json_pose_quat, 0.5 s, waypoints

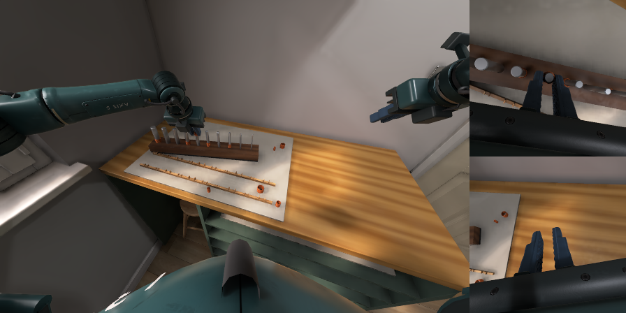R 472 -349 232, 64 0 -76, 0 -100 0, 15. L 589 157 105, 47 -5 -88, -10 -100 1, 15. Base. Head 1 42. Camera 112 2 418, 74 2 -67, 3 -100 0
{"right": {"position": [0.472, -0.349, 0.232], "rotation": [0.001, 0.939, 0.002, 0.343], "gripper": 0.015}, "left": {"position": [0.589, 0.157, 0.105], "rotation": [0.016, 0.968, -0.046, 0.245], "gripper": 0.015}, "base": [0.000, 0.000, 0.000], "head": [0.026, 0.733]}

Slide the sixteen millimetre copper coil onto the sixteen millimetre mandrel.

{"right": {"position": [0.473, -0.349, 0.232]}, "left": {"position": [0.589, 0.157, 0.056], "rotation": [0.016, 0.969, -0.046, 0.243], "gripper": 0.000}}
